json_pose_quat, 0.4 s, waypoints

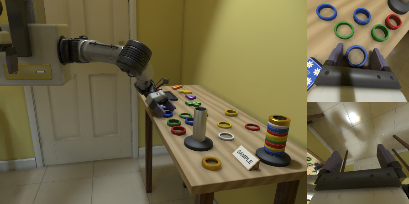R 441 84 275, 0 0 -100, 0 -100 0, 94. L 127 625 25, 53 63 -57, 77 -64 0, 72. Base. Camera 1143 534 394, -95 3 -31, 3 100 1
{"right": {"position": [0.441, 0.084, 0.275], "rotation": [0.000, -1.000, 0.000, 0.000], "gripper": 0.094}, "left": {"position": [0.127, 0.625, 0.025], "rotation": [0.195, -0.803, -0.375, -0.420], "gripper": 0.072}, "base": [0.000, 0.000, 0.000]}

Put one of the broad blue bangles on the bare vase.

{"left": {"position": [0.127, 0.624, 0.024], "rotation": [0.194, -0.803, -0.376, -0.419], "gripper": 0.050}}
